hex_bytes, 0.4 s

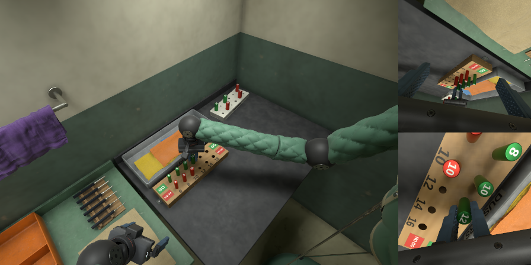R -60 787 570, 0 100 0, -100 0 1, 20. L -182 668 209, 22 82 53, -93 0 37, 110. Base. Camera 854, -3 73 68, 100 4 0

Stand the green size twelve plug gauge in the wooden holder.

8008018048008008009D7800800800800800800006800800800
